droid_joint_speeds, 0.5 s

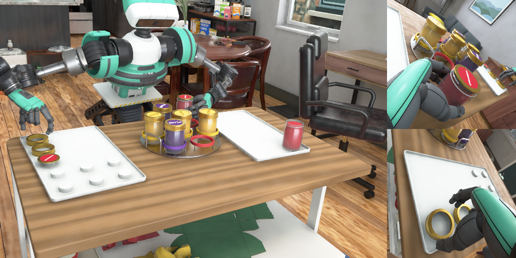R joints 147 122 -104 97 106 -93 -57, 342 -561 54, 2 1 -100, 77 63 2, 79, tips 15 0 124, 24 94 125, 6 94 125, -10 40 66, -21 39 59. L joints 37 60 -41 129 109 -24 28, 421 1 53, -33 -91 -25, -94 34 -2, 59, tips 15 -10 124, 21 -83 126, 5 -84 125, -13 -84 121, -27 -80 109. Torso joints 120. Base. Camera 1612 -965 580, -71 60 -37, 63 77 6

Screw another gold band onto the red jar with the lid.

[-0.02, 0.03, -0.07, 0.01, -0.01, 0.07, -0.05, 0.18, 0.000, 0.000, 0.000, 0.000, 0.000, 0.000, 0.000, 0.000, 0.000, 0.000, 0.000, 0.000, 0.000, 0.000, 0.000, 0.00, 0.00, 0.00, 0.00, 0.00, 0.00, 0.00, 0.54, 0.000, 0.000, 0.000, 0.000, 0.000, 0.000, 0.000, 0.000, 0.000, 0.000, 0.000, 0.000, 0.000, 0.000, 0.000, 0.000, 0.000, 0.000, 0.000]
